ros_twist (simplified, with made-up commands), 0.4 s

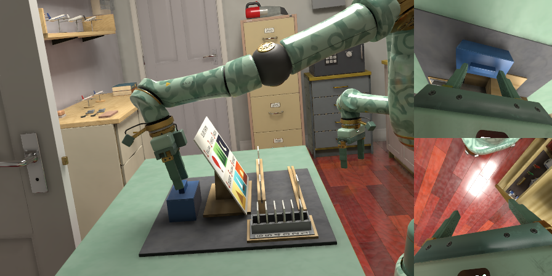R 384 -148 769, 0 0 -100, 0 100 0, 110. L 416 617 930, -18 -14 -97, 64 -77 -1, 67. Base. Camera -423 1314 1271, 71 -67 -22, -70 -70 -11

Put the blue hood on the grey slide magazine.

right_twist: {linear: {x: 0.000, y: 0.000, z: 0.000}, angular: {x: 0.00, y: 0.00, z: 0.00}}
right_gripper: {position: 0.110}
left_twist: {linear: {x: -0.005, y: -0.002, z: -0.025}, angular: {x: 0.00, y: 0.00, z: 0.00}}
left_gripper: {position: 0.067}
cmd_vel: {linear: {x: 0.000, y: 0.000}, angular: {z: 0.000}}
